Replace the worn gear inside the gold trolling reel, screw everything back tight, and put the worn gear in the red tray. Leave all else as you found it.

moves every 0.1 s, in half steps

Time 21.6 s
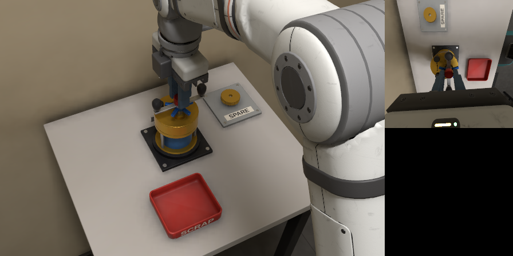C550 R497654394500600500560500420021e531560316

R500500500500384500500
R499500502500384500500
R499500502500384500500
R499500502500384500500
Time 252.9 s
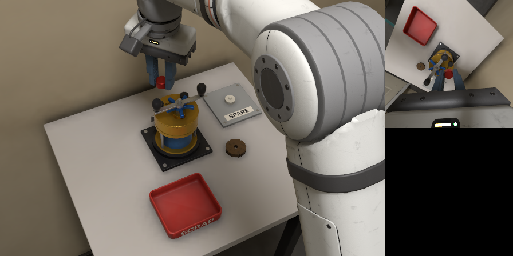C550 R489647398500600500408500538021e528561317

R544516476500394500500
R522522486501432498500
R506518496
R500510500500496500500
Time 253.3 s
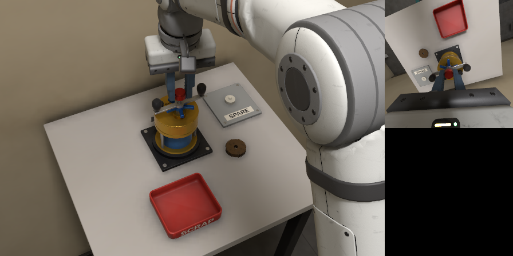C550 R497651394500600500403500478021e531559315

hold
hold
hold
R500502500
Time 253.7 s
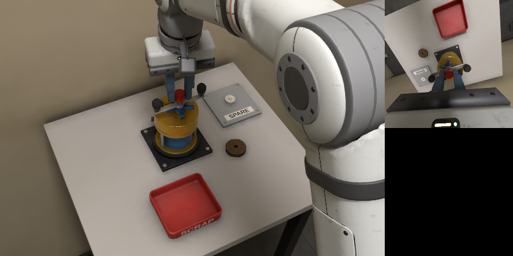C550 R497651394500600500403500478021e531559315

R500504500
R500508500
R500508500
R500506500
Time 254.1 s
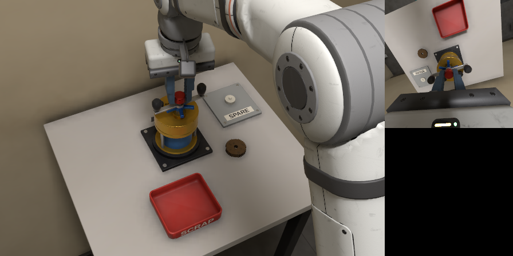C550 R497653394500600500403500478021e531559315

hold
hold
hold
R500504500
R500510500500508500500
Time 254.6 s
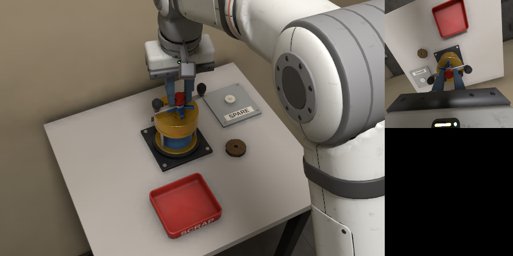C550 R497653394500600500403500478021e531560316

R500508500500546500500
R500504500500588500500
R500504500500610500500
R500504500500616500500
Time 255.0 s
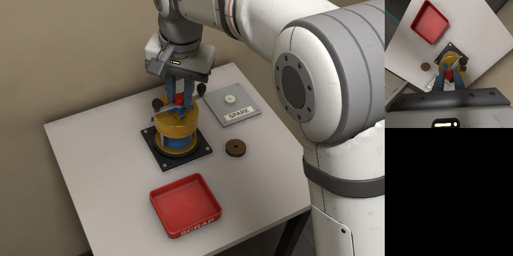C550 R497654394500600500405500531021e531560316

R500504500500616500500
R500504500500614500500
R500504500500614500500
R500504500500616500500
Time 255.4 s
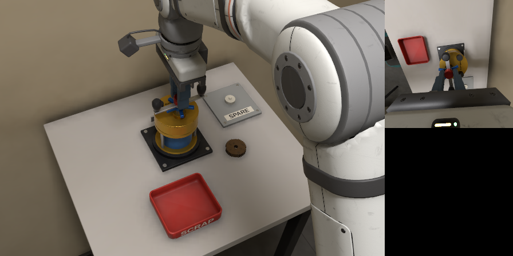C550 R497654394500600500470500595021e531560316

R500504500500616500500
R499504502500616500500
R499504502500616500500
R499504502500614500500
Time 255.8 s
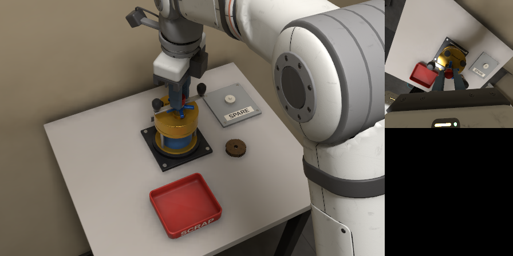C550 R497654394500600500552501585021e531560316

R499504502500614500500
R499504502501616498500
R499504502501616498500
R499504502501616498500
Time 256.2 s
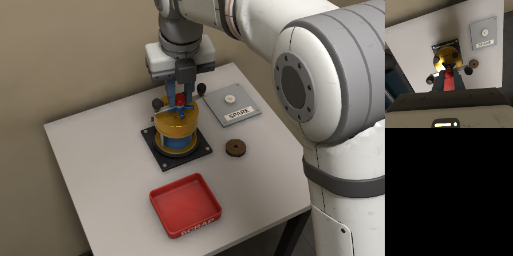C550 R497654394500600499598500517021e531560316

R499504502500614500500
R499504502501614498500
R499504502501616498500
R499504502502616501500
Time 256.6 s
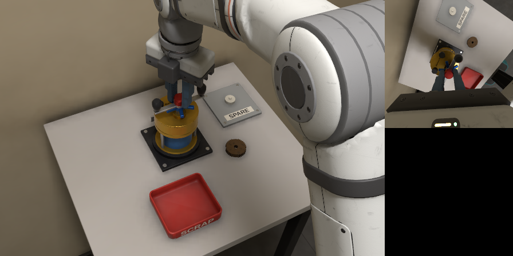C550 R497654394500600500578500438021e531560316

R499504502502616501500
R499504502500616500500
R499504502500614500500
R499504502501614498500
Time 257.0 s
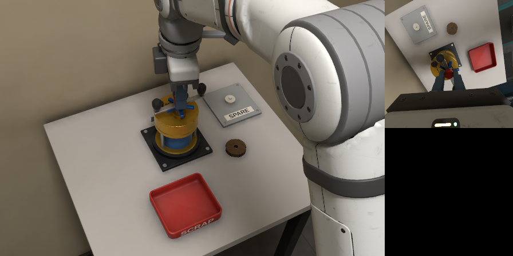C550 R497654394500600500516500401021e531560316

R500504500501616498500
R500504500502616501500
R500504500502616501500
R500504500500608500500
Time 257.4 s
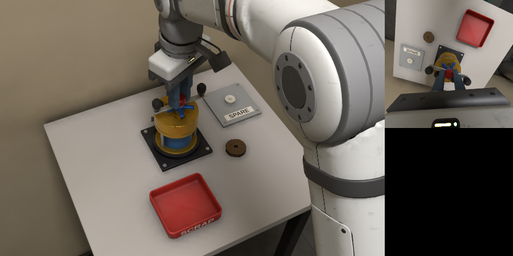C550 R497654394500600500429500430021e531560316

R500504500500568500500
R500504500500524500511
hold
hold
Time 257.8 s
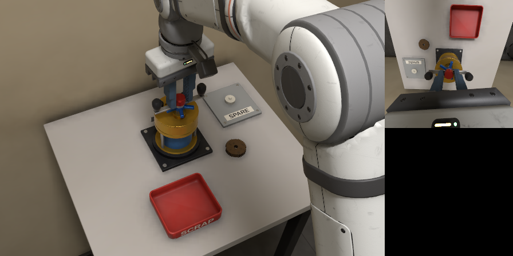C550 R497654394500600500416500445026e531560316

hold
R500498500500494500500
R500498500500452500500
R500500500500406500500
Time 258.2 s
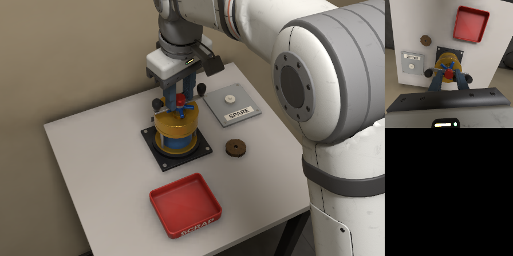C550 R497655394500600500432500427032e531560316

R500500500500384500500
R500498500500380500500
R500498500500380500500
R500498500500380500500
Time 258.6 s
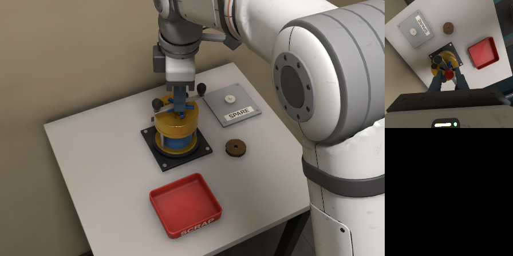C550 R497654394500600500514500401032e531560316

R500500500500380500500
R500500500500380500500
R501498498500380500500
R501498498500382500500
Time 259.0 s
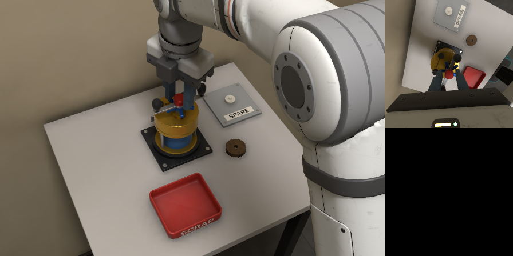C550 R497654394500600500586500449032e531560316

R500498500500382500500
R500500500500380500500
R500500500500380500500
R500500500500380500500
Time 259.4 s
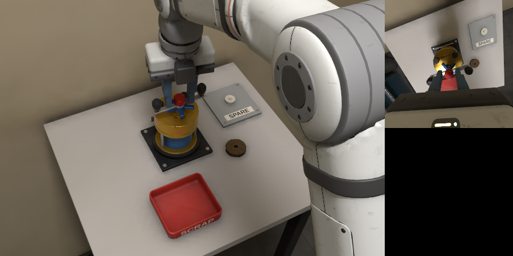C550 R497654394499600500594501534032e531560316

R500498500501380498500
R500498500501384498500
R501498498500404500500
R500500500498432499468
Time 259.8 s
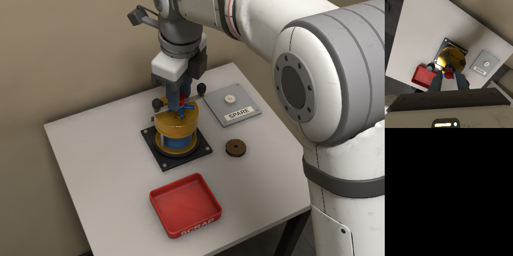C550 R497654394500600500544500590032e531560316

R500500500500464500500
R500500500500488500500
R502498501500498500500
R500500500
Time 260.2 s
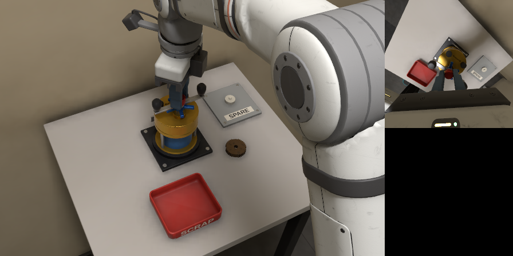C550 R497654394500600500534500594021e531560316

hold
R500500500500508500500
R500500500500548500500
R500500500500590500500
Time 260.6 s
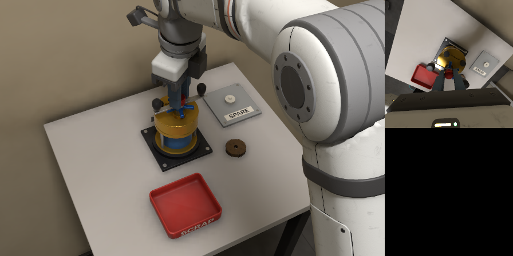C550 R497654394500600500547500588021e531560316

R500500500500608500500
R500500500500612500500
R500500500500612500500
R500500500500612500500
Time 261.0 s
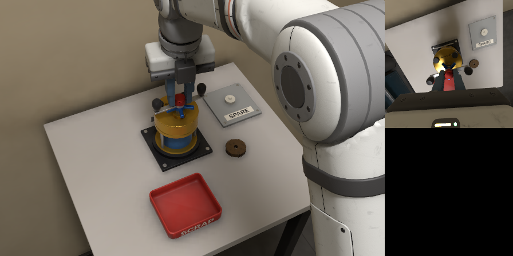C550 R497654394500600500599500516021e531560316

R500500500500614500500
R500500500500614500500
R498500499500614500500
R498500499500614500500
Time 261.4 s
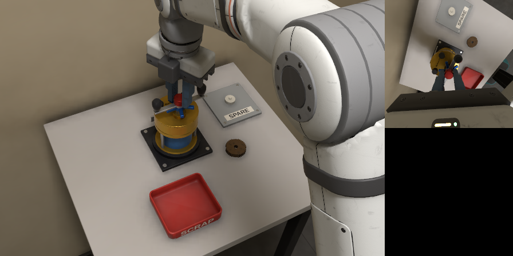C550 R498654394500600500577500436021e531560316

R498500499500612500500
R498500499500612500500
R498500499500614500500
R497500501500614500500
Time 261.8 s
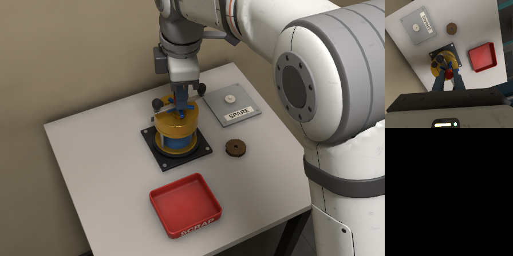C550 R498654394500600500504500400021e531560316

R497500501500612500500
R497500501500612500500
R497500501500614500500
R497500501500606500500
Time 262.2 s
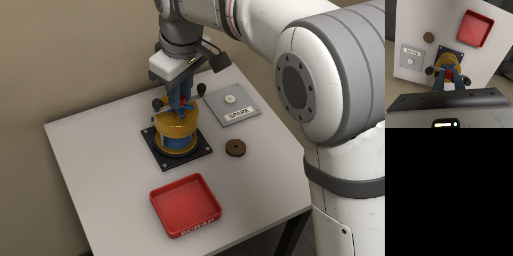C550 R498654394500600500428500430021e531560316

R497500501500566500500
R499500502500524500500
hold
hold
R499500502500500500511
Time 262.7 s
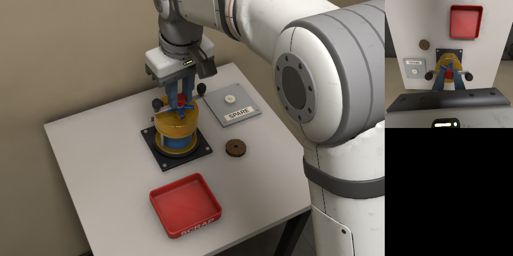C550 R498654394500600500416500446021e531560316

hold
hold
hold
R500500500500490500500
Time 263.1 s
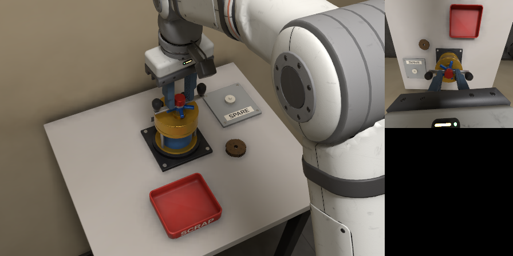C550 R497654394500600500416500446032e531560316

R500500500500452500500
R500500500500410500500
R500500500500390500500
R500498500498388499500
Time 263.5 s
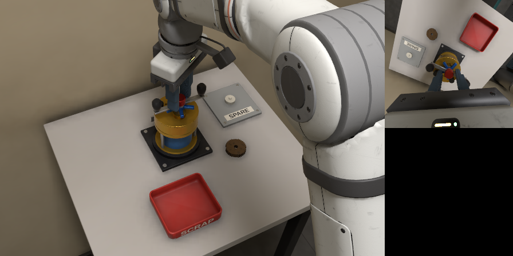C550 R497654394500600501457500410032e531560316

R501500498498388499500
R500500500500386500500
R500498500500386500500
R500498500500386500500
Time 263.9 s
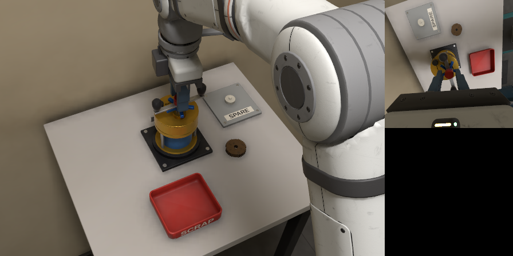C550 R497654394500600500539500408032e531560316

R500500500500386500500
R500500500500386500500
R501500498498386499500
R501500498498388499500
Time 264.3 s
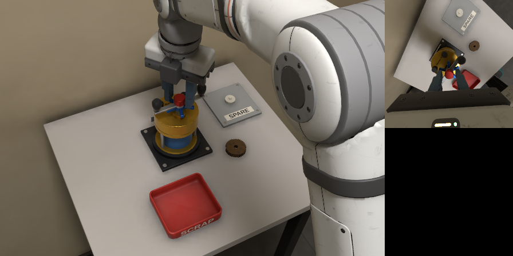C550 R497654394500600500595500468032e531560316

R500500500500388500500
R500500500500386500500
R500500500500386500500
R500500500500386500500
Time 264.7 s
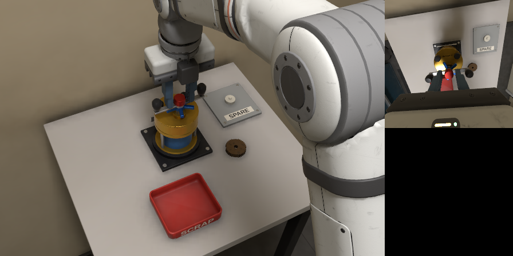C550 R497654394500600500587500550032e531560316

R500500500500386500500
R500498500500386500500
R500498500500388500500
R500500500500388500500
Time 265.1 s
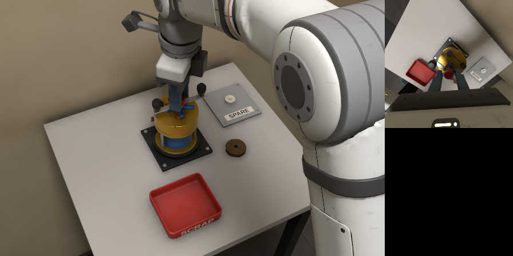C550 R497654394500600500521500598032e531560316

R500500500500386500500
R500500500500390500500
R501500498501408498500
R501500498501432498468
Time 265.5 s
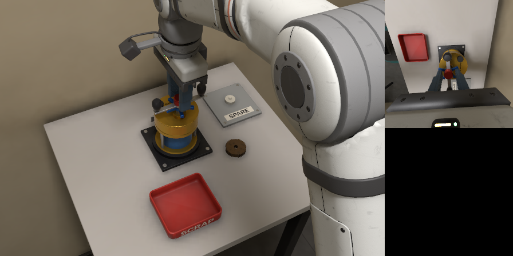C550 R497654394500600500446500584032e531560316

R500498500500464500500
R500498500500488500500
R500500500
R500500500
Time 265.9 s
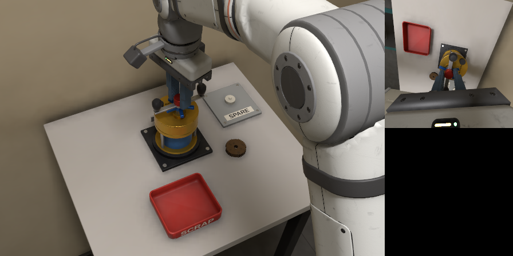C550 R497654394500600500433500574021e531560316

hold
R499500502500508500500
R500500500500550500500
R500500500500594500500
